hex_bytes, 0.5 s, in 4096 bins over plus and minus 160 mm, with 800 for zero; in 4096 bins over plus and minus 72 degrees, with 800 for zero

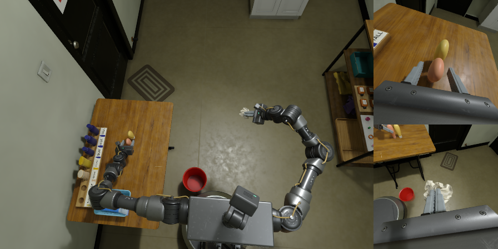R 286 1327 589, -62 71 34, 25 -24 94, 2. L -492 1572 503, 2 61 79, 100 0 -2, 60. Base. Camera 2344, -5 93 37, 100 5 0

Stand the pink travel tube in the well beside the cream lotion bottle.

800800800800800800FEF7E780788F800800800C5F800800800
